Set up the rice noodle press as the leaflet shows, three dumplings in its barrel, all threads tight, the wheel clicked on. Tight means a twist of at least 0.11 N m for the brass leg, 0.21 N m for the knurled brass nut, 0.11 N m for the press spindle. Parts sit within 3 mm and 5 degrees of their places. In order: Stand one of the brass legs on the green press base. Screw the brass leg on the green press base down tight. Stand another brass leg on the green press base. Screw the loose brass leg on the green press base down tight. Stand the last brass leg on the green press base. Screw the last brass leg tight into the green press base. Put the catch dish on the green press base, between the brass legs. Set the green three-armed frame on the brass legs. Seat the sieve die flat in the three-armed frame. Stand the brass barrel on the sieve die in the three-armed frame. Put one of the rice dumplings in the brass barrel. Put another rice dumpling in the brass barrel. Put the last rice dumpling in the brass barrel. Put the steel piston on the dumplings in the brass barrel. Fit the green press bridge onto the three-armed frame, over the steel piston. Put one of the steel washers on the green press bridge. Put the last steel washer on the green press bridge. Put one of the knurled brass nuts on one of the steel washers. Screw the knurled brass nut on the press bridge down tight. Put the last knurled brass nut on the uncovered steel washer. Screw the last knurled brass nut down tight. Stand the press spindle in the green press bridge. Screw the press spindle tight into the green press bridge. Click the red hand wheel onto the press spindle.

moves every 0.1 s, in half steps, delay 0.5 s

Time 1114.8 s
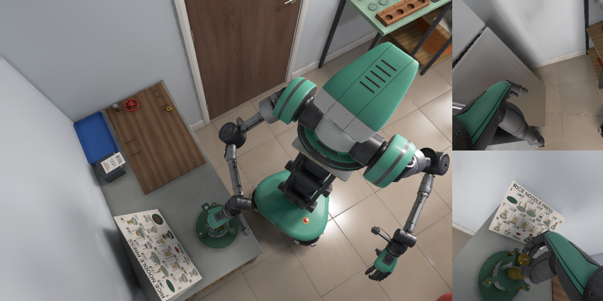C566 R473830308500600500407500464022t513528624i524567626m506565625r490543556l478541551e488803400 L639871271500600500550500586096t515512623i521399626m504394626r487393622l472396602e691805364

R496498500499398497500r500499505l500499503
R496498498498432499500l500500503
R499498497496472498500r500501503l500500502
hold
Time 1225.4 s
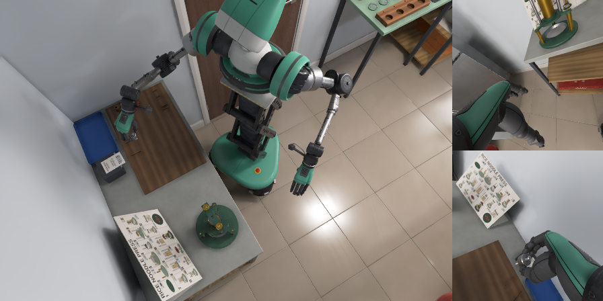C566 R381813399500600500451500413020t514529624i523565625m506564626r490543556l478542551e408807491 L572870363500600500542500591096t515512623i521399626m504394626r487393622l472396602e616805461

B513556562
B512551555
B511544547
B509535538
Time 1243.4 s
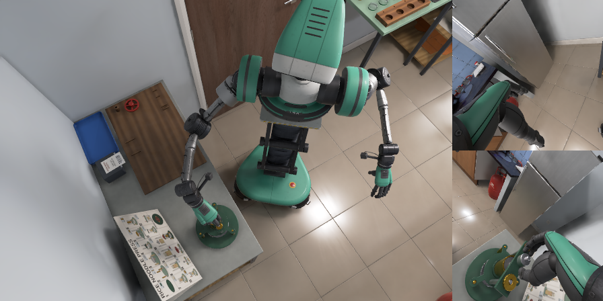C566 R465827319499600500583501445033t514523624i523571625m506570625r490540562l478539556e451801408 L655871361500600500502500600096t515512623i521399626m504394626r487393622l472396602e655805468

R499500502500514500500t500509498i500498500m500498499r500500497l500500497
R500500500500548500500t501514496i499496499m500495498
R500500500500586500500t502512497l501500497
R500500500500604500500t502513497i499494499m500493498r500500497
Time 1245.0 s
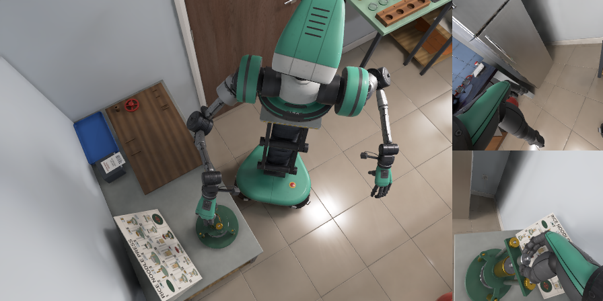C566 R465827319500600500453500412021t515529624i523566625m506565625r491541557l479541552e453811416 L655871361500600500502500600096t515512623i521399626m504394626r487393622l472396602e655805468

R500498500503416499500t501499500i500503501m500502500
R499498502503394499500t501499500i500503500m500503500
R497498501503388499500t500498500i500503500m500504500
R497498501501388498500i500501500m500503500
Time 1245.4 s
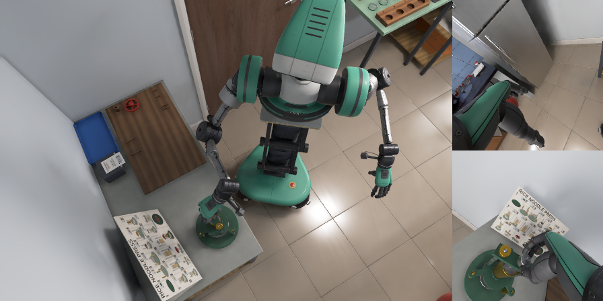C566 R465827318500600499417500444023t514528624i524566624m506565625r490541557l478541552e461812408 L655871360500600500502500600096t515512623i521399626m504394626r487393622l472396602e655805468

R498498499501390498500t500498500r500500502l501500501
R498500499501390498500t500498500i500501500r499501504l500500502
R498498499499390497500i500501500r499500505l501498503
R498500499499390497500m500501500l500499505
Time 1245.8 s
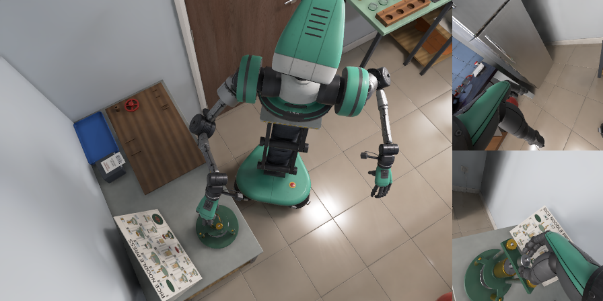C566 R465827319499600501474501403028t515526624i524569625m506569625r491540557l478540552e451810418 L655871361500600500502500600096t515512623i521399626m504394626r487393622l472396602e655805468

R500502500502388496500
R500502500501388498500r500500502
R503500499501394498500t500502500i500499500m500498500r500500504l500500502
R502498501501432498500t500505500i500493500m500492500
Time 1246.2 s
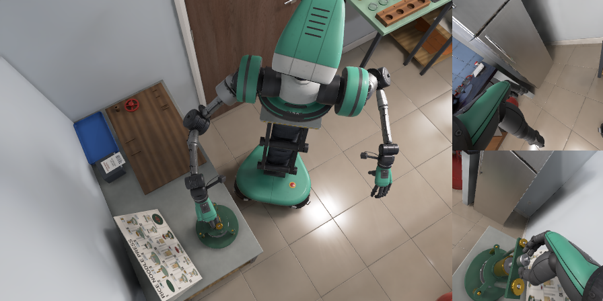C566 R465827319499600500553501415032t515524624i524570625m506570625r490541560l478540554e448804417 L655871361500600500502500600096t515512623i521399626m504394626r487393622l472396602e655805468

R502496501502478501500i500490500m500490500
R499498502502502501500t500505500i500496500m500495500
R498498504500514500500t500501500i500502500m500501500
R497500501500548500500t500506499i499498499m500498499r500500499
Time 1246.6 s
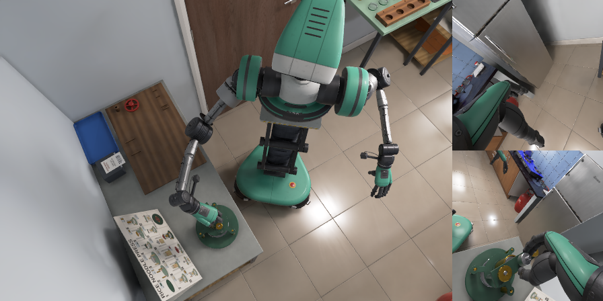C566 R465827318500600499598500482032t515523624i524570625m506571625r490540564l478539558e454795399 L655871360500600500502500600096t515512623i521399626m504394626r487393622l472396602e655805468

R498500499500584500500t501510497i499495498m500494497r500500497l501500498
R499500502500604500500t502514496i499491498m499491497
R499498502498608499500r500500497l501501497
R500498500498608499500r500500497
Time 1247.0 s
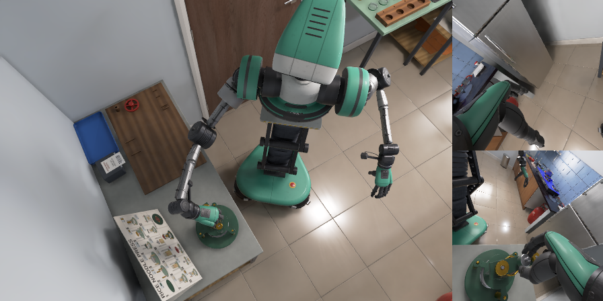C566 R466827318500600500599500488024t515527625i524566625m506565626r490540566l478539559e455793397 L655871361500600500502500600096t515512623i521399626m504394626r487393622l472396602e655805468

R502498501498608499500t502512497l501501498
R502498501497608501500r500500497l500500498
R503500499499608502500l500500498
R503500499500608500500
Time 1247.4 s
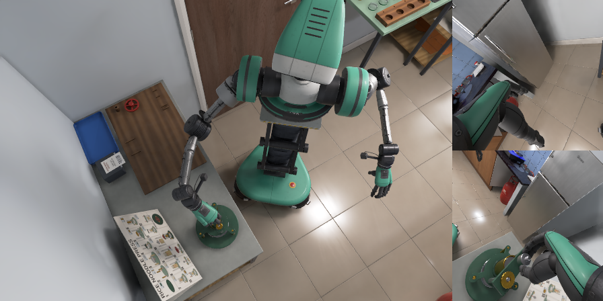C566 R465827318499600501567501426021t515529624i524565625m506564625r490540563l479539557e448803414 L655871361500600500502500600096t515512623i521399626m504394626r487393622l472396602e655805468

R503498499499608502500m500495498r500501497l500501498
R501500498499610502500
R501498498499604502500
R503498499501568503500t502513496r500501499l500501498
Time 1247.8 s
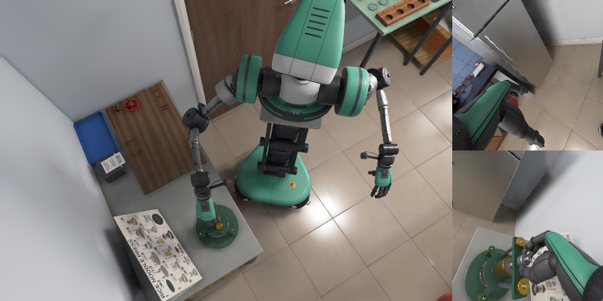C566 R465827319500600500492500400021t515529624i524565625m506563625r490540560l479540555e447807421 L655871361500600500502500600096t515512623i521399626m504394626r487393622l472396602e655805468

R501498498501526503500
hold
Rr499501499
R501498498502500501500
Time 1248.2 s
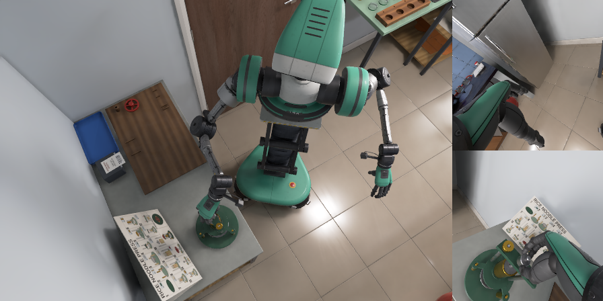C566 R465827319501600499423500437021t515528624i524564625m506563625r490541557l478541553e458811410 L655871361500600500502500600096t515512623i521399626m504394626r487393622l472396602e655805468

Rt502511497i499495498m500496498r500501499
R501498498500498500500t501504499i499498499m500498499r501500500
R500498500500492500500t500499500i500501500m500501500
R500498500501456498500t500499500i500501500r500499501
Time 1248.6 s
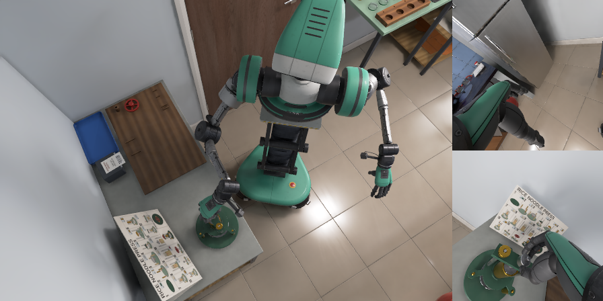C566 R465827319500600499416500446021t514528624i524564625m506563625r490542557l478542551e460811408 L655871361500600500502500600096t515512623i521399626m504394626r487393622l472396602e655805468

R500498500501414498500t500498500i500502500m500502500
R500496500501394498500t500498500i500503500m500502500
R499496502500390500500t500496500i500505500m500505500
R497496501499390497500t500497500l500500501
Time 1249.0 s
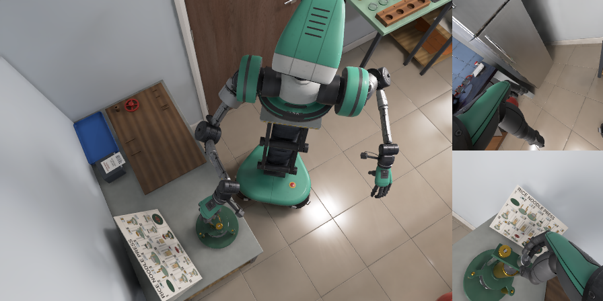C566 R465827319500600500417500444022t514527624i524565625m505564625r491542556l478542551e460811408 L655871361500600500502500600096t515512623i521399626m504394626r487393622l472396602e655805468

R497498501499390497500m500504500r500500503l500499501
R498498499499390497500t501500500m501502500r500499504l501498505
R498500499501390498500r500499503l500499503
R500502500501390498500r500499506l501499505
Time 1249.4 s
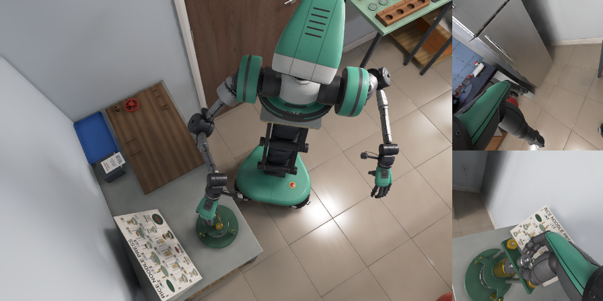C566 R465827318499600501475501403028t514524624i524568625m505567625r490541557l478542551e450808418 L655871361500600500502500600096t515512623i521399626m504394626r487393622l472396602e655805468

R501502498499390497500l500499504
R501502498501390498500
R502502501501396498500t500502500i500499500m500498500r500500502l500499503
R502498501501434498500t500507500i500493500m500492500
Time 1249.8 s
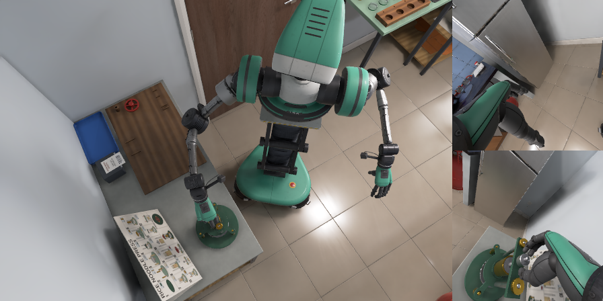C566 R465827319499600501554501416033t515523624i524571625m506571625r490541560l478540555e446803417 L655871361500600500502500600096t515512623i521399626m504394626r487393622l472396602e655805468

R502498501t500503500i500497500m500498500
R499500502501500503500t500505499i499498500m500498499r500500499l501501499
R498500504501512503500t500499500i500497500m500497500r499500500l501500500
R499500502500548500500i500496500
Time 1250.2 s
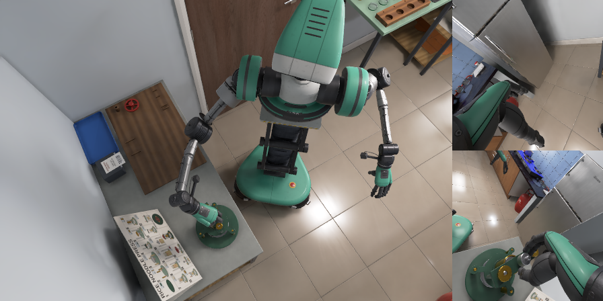C566 R465827318500600500598500482032t515523624i524571625m506571625r490540565l478539559e454794399 L655871360500600500502500600096t515512623i521399626m504394626r487393622l472396602e655805468

R498500499500586500500i500495500m500501500r500500501
R497500501500604500500t501504499i499499499m500499499l500500499
R497500501498610499500t501510498i499497499m500497498r500501498l500500498
R497500501497610501500t501514497i499494498m499493498r500500497l501500497
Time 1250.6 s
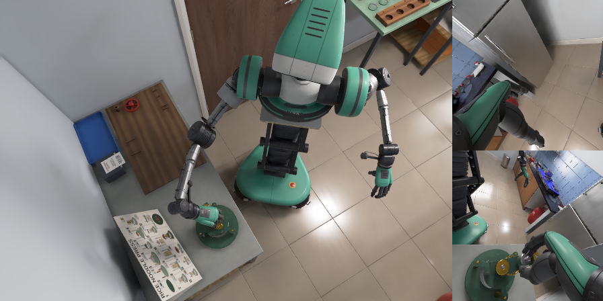C566 R465827318500600500599500489024t515528624i524567625m506567625r490540565l479539559e455793397 L655871361500600500502500600096t515512623i521399626m504394626r487393622l472396602e655805468

R500500500497608501500t501512497i499493498
R503500499497606501500t501511497i499491498m499493498r500500497l501501497
R503500499498608499500t501511497r500500497e516524502
R501500498498608499500l500500498
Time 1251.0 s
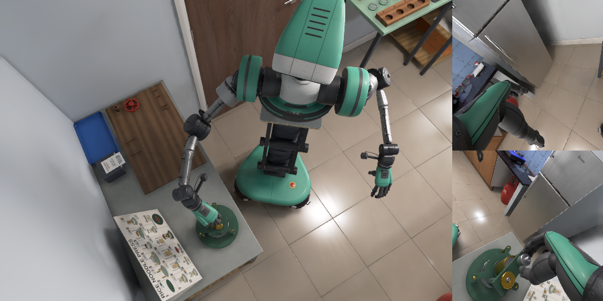C566 R465827318500600501567501426023t515528624i524566625m507566625r490540566l479539559e447802414 L655871361500600500502500600096t515512623i521399626m504394626r487393622l472396602e655805468

R501500498500608500500r500500497l500500498
R501500498501608503500
R501500498501604503500t501510497i498494498m501496498l500500498
R501500498501568503500t501504499i499498499m500499499r500500501l501500500
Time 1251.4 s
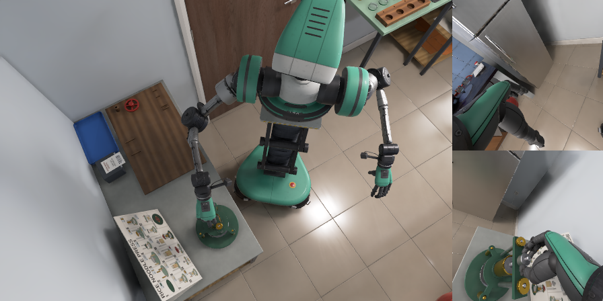C566 R465828319500600500492500400021t515529624i524565625m505564625r490540562l479539555e447806421 L655871361500600500502500600096t515512623i521399626m504394626r487393622l472396602e655805468

R501498498502518501500t501500500i500501500m500501500l500500501
R500498500503460499500t501499500i501502500m499501500
R499498502503414499500t501499500i501503500m500502500l500500501
R499498502500394500500t500499500i500503500m500502500e442480561
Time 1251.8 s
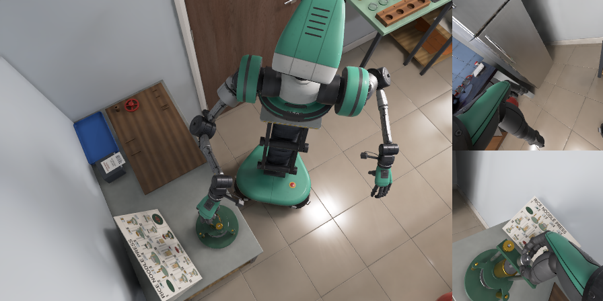C566 R465828319500600499423500437021t514528624i524564625m506564625r490540559l479539553e457811410 L655871361500600500502500600096t515512623i521399626m504394626r487393622l472396602e655805468

R500498500501390498500t500497500i500504500m500504500
R498496499501388498500
R498496499499388497500t500498500i500503500m500503500r500500502l500500502
R498498499499390497500i499502500r500500503l500500503
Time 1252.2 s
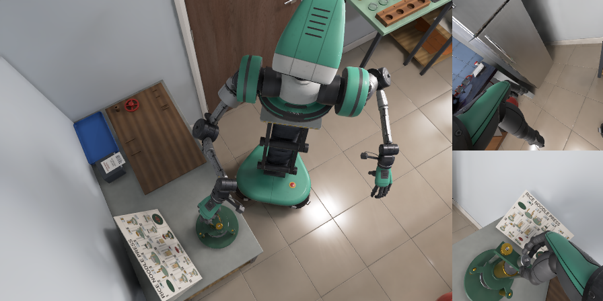C566 R465827318500600501438500422025t514526624i525566625m505565625r490540561l479539554e454810413 L655871360500600500502500600096t515512623i521399626m504394626r487393622l472396602e655805468

R498500499500390496500t501499500i499501500m501501500r500501503
R500500500502390496500r500500502
R501500498501390498500r500500502l500500502
R501502498499388497500r500500502
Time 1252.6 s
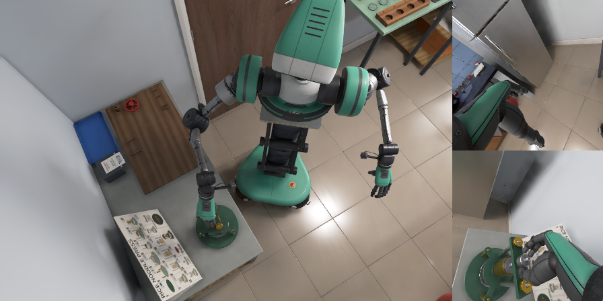C566 R465827319499600501516501401031t514524624i525570625m505569625r490540561l479539555e446804421 L655871361500600500502500600096t515512623i521399626m504394626r487393622l472396602e655805468

R503500499501394498500t500501500i500498500m500499500
R504498502501434498500t500507500i500493500m500493500
Rt500503500i500497500m500498500
R499498502500500500500t500505499i500498499m500498499r500500499l501500500
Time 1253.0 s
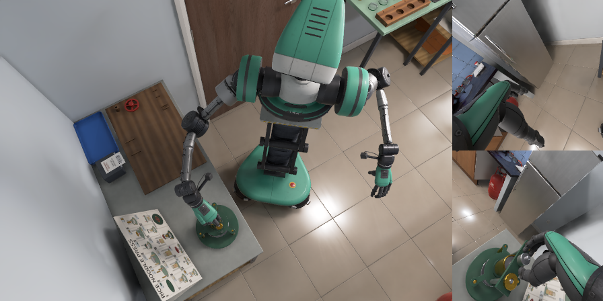C566 R465827319499600501583501445033t515523624i524571625m506570625r490540564l478539558e449799409 L655871361500600500502500600096t515512623i521399626m504394626r487393622l472396602e655805468

R499498502500512500500t501509498i499497499m500497499r500500497l501500498
R498500499500548500500t501514496i499494498m500493498
R498502499500586500500t501512497i499494499r500500497l501500497
R500500500500604500500r500500497
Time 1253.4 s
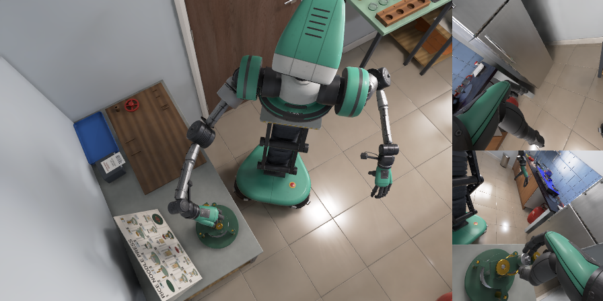C566 R465828318500600500600500492025t515527624i524567625m506566625r490540566l478539559e455792397 L655871360500600500502500600096t515512623i521399626m504394626r487393622l472396602e655805468

R500500500500608500500i499494499l500500498
R500500500498608499500r500500497l500500498
R500500500498608499500l500500498
R501500498500608500500r499500497l500501498
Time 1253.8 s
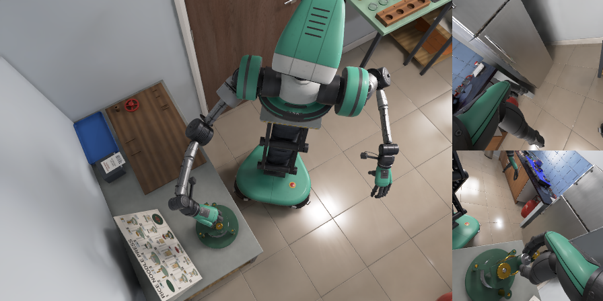C566 R465828318500600500591500459021t516530623i524566625m506566624r491540563l479539557e450797406 L655871360500600500502500600096t515512623i521399626m504394626r487393622l472396602e655805468

R501500498500608500500
R501500498499608502500r500501498l500501498
R501502498499608502500
R499500497499608502500
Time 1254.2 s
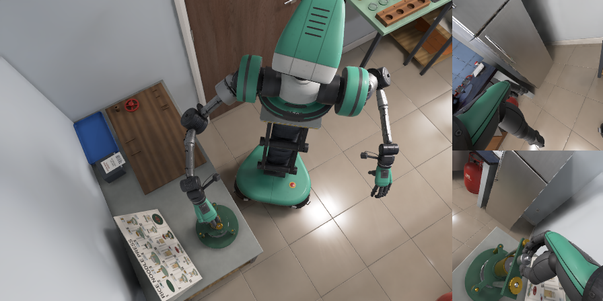C566 R465828319500600500532501405021t515529623i524566625m506566625r491540560l479539554e445803420 L655871361500600500502500600096t515512623i521399626m504394626r487393622l472396602e655805468

R499500497502604501500r499501499l500501499
R499500497502570501500
hold
Ri499496499r500502499
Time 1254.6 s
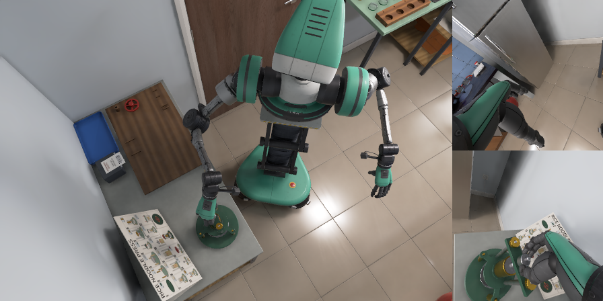C566 R465828319500600500453500412021t515529624i524565625m506565624r490541557l479541552e449807417 L655871361500600500502500600096t515512623i521399626m504394626r487393622l472396602e655805468

R497500501502500501500
hold
Rt502510498i500497499m500496499
Rt501504499i500499499m500498499
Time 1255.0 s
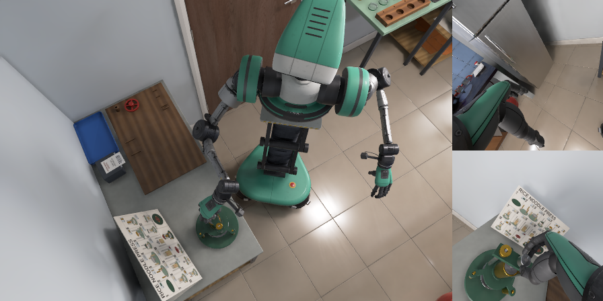C566 R466828318500600499416500446021t514529624i523564625m506565624r490542556l478542551e458809408 L655871360500600500502500600096t515512623i521399626m504394626r487393622l472396602e655805467

R498500499502494501500t500499500i500501500m500501500r500499500
R498500499502460501500t500499500
R498500499501418498500t500499500i500502500m500502500
R499498502501396498500t500498500i500503500m500503500
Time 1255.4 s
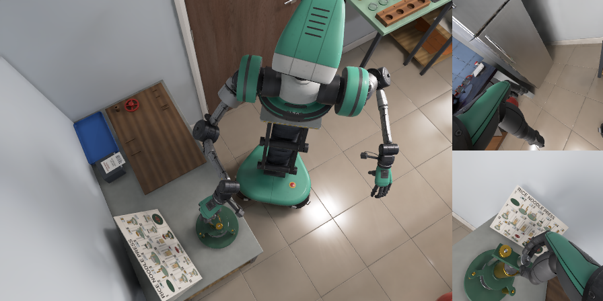C566 R466828318500600499416500446022t515529624i523565625m506565625r490543556l478542551e458809408 L655871361500600500502500600096t515512623i521399626m504394626r487393622l472396602e655805468

R498496504501390498500
R497496501499388497500
R498496499499390497500t500499500i500502500m500502500r500499502l500499503
R499498497499390497500t500499500r500499506
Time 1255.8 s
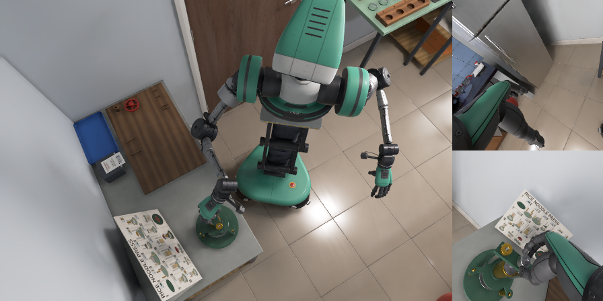C566 R465828318500600500436500423025t515526624i523566625m506566625r490542556l478542551e453808413 L655871360500600500502500600096t515512623i521399626m504394626r487393622l472396602e655805467

R499498497499390497500r500499505l501498506
R500500500502390496500m500501501
R500502500501390498500t500499501i500501501r500500502l500500503
R503502499499390497500r500500502l500500502
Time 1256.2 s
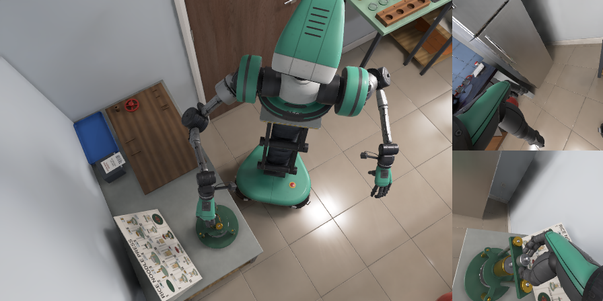C566 R465828319499600501513501401030t515525624i523569625m506569625r490542556l478541551e445803421 L654871361500600500502500600096t515512623i521399626m504394626r487393622l472396602e655805468

R503500499501392498500t500501500m500498500r500499504l500500503
R504498502501428498500t500506500i500494500m500494500l501499502
hold
R499500502502500501500t500505500i500494500m500494500r500500501
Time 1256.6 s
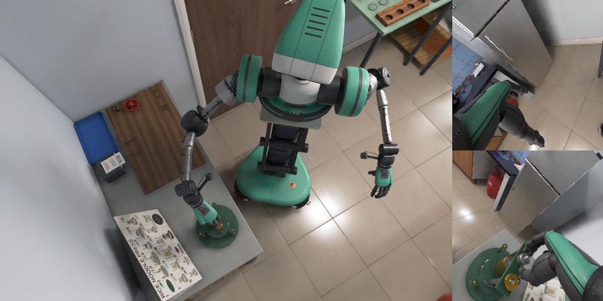C566 R465828319499600500582501443032t515524624i524570625m506571625r490541562l479539557e448798410 L655871361500600500502500600096t515512623i521399626m504394626r487393622l472396602e655805468

R499500502502510501500t500502500i500494500m500499500
R498500499500542500500t501504499i500497499m500497499
R498500499500582500500t501510497i499495498m500495497r500501498l500501498
R497500501500604500500t502515496i499494498m500492497r500500497l501500497
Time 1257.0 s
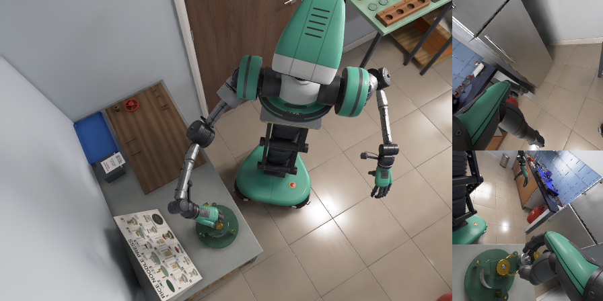C566 R465828318500600500600500492025t515527625i524567626m506567626r490540565l479539560e455792397 L655871360500600500502500600096t515512623i521399626m504394626r487393622l472396602e655805468

R497500501497610501500i499493498
R500498500497610501500i499492498r500500497l501500497
R500498500498608499500r500500497
R500498500498606499500l500500498
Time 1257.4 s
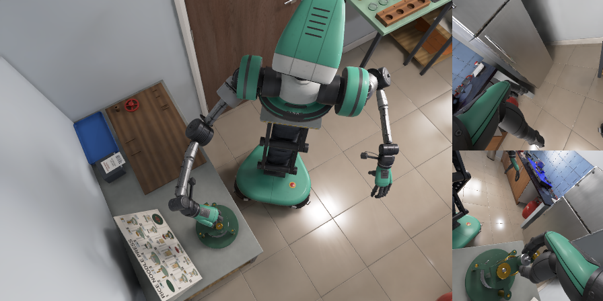C566 R465828318500600501592501461022t515528624i524565626m507565626r490540565l479539559e450796405 L655871360500600500502500600096t515512623i521399626m504394626r487393622l472396602e655805468

R503500499498608499500m499493497r500500497l500500498
R503500499500608500500
R501500498499608502500r500501497l500501498
R501500498499608502500
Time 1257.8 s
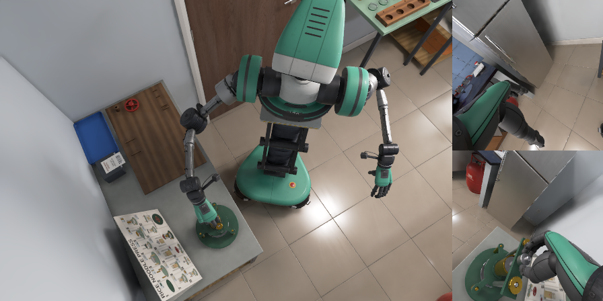C566 R465828319500600501534501406021t515530624i525565626m507565625r490540561l479539556e444802420 L655871361500600500502500600096t515512623i521399626m504394626r487393622l472396602e655805468

R501498498499606502500t502512497i498494498m500495498
R499498497501572503500t501505499i499498499m500498499r500500501
R499498497502524501500t501500500i500501500m500501500r500499501l500499501
R498498499502466501500t501499500i501502500
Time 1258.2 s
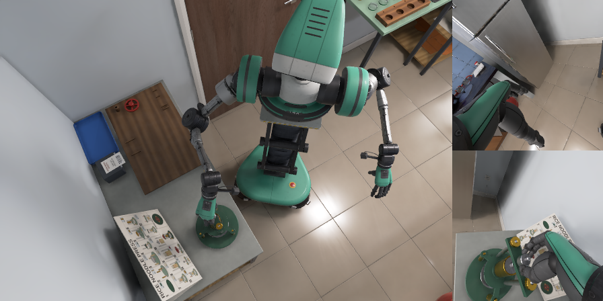C566 R465828319500600500455500411020t515529624i525565626m506564625r491540559l479540553e448806418 L655871361500600500502500600096t515512623i521399626m504394626r487393622l472396602e655805468

R498498499503418499500t501499500i501502500m500502500
R497498501503396499500t500499500i500503500m500503500
R499496502501390498500t499497499i500505500m500505500
R499498502501388498500t500496499i499504500r500500503l500500503
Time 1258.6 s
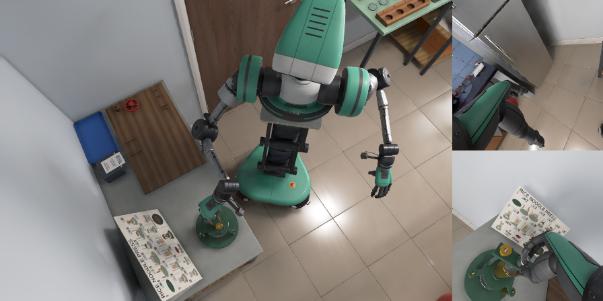C566 R465828318500600499417500445022t514527625i524565625m506565625r491540558l479540553e457809409 L655871360500600500502500600096t515512623i521399626m504394626r487393622l472396602e655805467

R498498499499388497500t500497500r500500504
R498498499499390497500r500499503l501499503
R498500499499390497500r500500502l501499502
R499500497499388497500r500500502l500500502
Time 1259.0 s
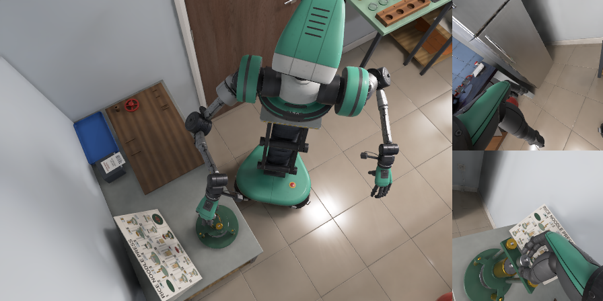C566 R465828318499600501472501404028t515525625i525568625m506568625r491540559l479539553e447805419 L655871361500600500502500600096t515512623i521399626m504394626r487393622l472396602e655805468

R501500498501388498500
R503500499501390498500r499500502
R502502501501394498500t500503500i500499500m500499500r499501502l500500502
R502500501501428498500t500506500i500493500m500493500
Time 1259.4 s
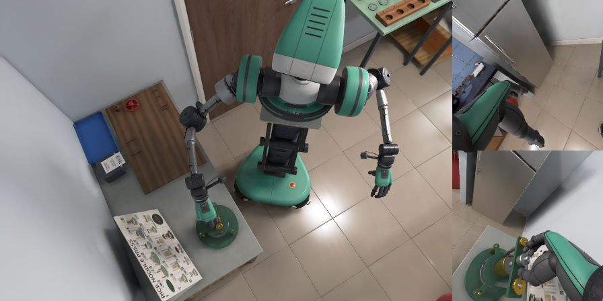C566 R465828319499600501552501415034t515522625i524571625m506571625r491539562l479538557e444801418 L655871361500600500502500600096t515512623i521399626m504394626r487393622l472396602e655805468

Rt500506500i500490500m500490500
R501498503502500501500t500506500i500495500m500495500
R498498504502510501500t500505500i500501500m500501500
R497500501500544500500t501505499i499497499m500498499l501500499
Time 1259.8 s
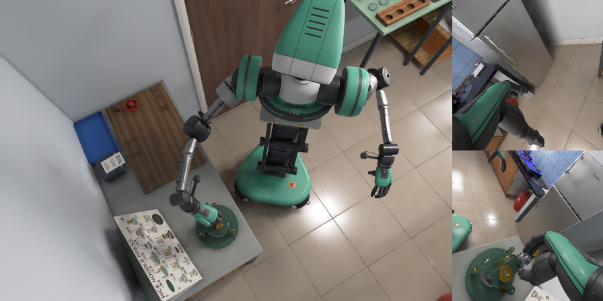C566 R465828318499600499598500480033t515523625i524571625m506570625r490540565l478539559e452794400 L655871360500600500502500600096t515512623i521399626m504394626r487393622l472396602e655805468

R498502499500584500500t502510497i499494498m500494498r500500498l501501498
R497500501498604499500t503514496i499490498m500491497r500500497l501500497
R499498502498608499500t502513496l501500497
R499498502498608499500r500500497l501500497
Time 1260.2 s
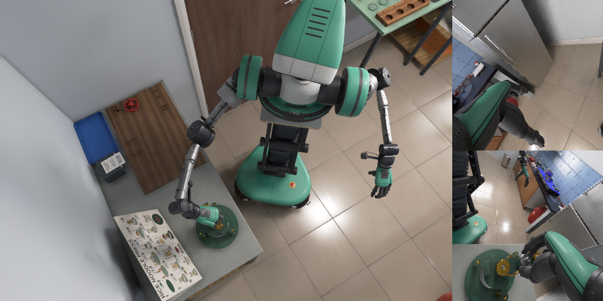C566 R466828318500600500599500489023t514528625i524566626m506566626r490540566l478539560e454792398 L655871360500600500502500600096t515512623i521399626m504394626r487393622l472396602e655805468

R500498500498608499500i498491497r500500497
R502498501498608499500l500500498
R502498501497608501500r500500497l500500498
R502498501499608502500
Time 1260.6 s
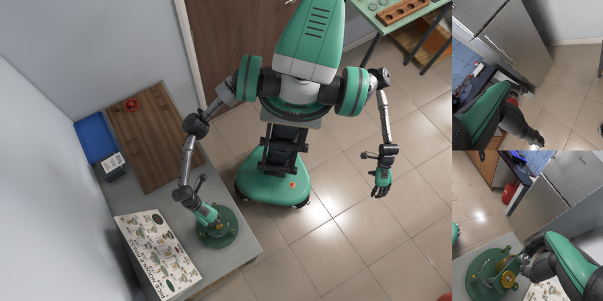C566 R465828318499600501569501428020t515530624i525565626m506564625r490540563l479539557e446800414 L655871361500600500502500600096t515512623i521399626m504394626r487393622l472396602e655805468

R503498499500608500500r500501497l500501498
R501498498499610502500
R501498498501606503500
R501498498501572503500t503514496m500495498r500501499l500501498
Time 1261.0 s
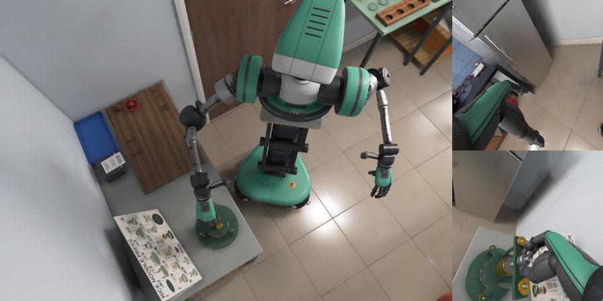C566 R465829319500600500494500400020t514529624i524565625m506564625r490540560l479539555e444803422 L655871361500600500502500600096t515512623i521399626m504394626r487393622l472396602e655805468

R501498498501530503500e514496476
hold
Rr500501499l500501500
hold
